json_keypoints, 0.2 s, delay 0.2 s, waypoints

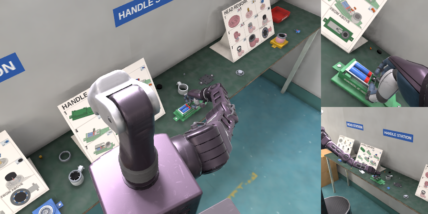R 511 -433 35, 7 17 -98, 96 26 11, 15, tips 14 20 90, 14 58 92, 5 37 56, -8 35 50, -18 34 45. Base. Camera -155 56 1025, 56 -28 -78, -45 -89 0
{"arm": {"points": [503.2, -453.6, 153.2, 494.4, -437.3, 33.3, 528.4, -428.1, 37.3], "thumb": [13.7, 19.6, 90.4], "index": [14.0, 58.4, 91.5], "middle": [5.3, 36.8, 55.7], "ring": [-8.1, 35.1, 49.8], "little": [-17.9, 33.6, 45.2]}, "base": [0.0, 0.0, 0.000]}

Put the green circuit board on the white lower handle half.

{"arm": {"points": [503.3, -453.4, 160.1, 496.3, -436.9, 40.4, 527.0, -428.9, 43.9], "thumb": [14.0, 20.5, 89.5], "index": [14.6, 54.7, 90.1], "middle": [5.3, 36.8, 55.6], "ring": [-8.3, 34.4, 50.4], "little": [-17.7, 33.4, 46.1]}, "base": [0.1, -0.2, 0.000]}
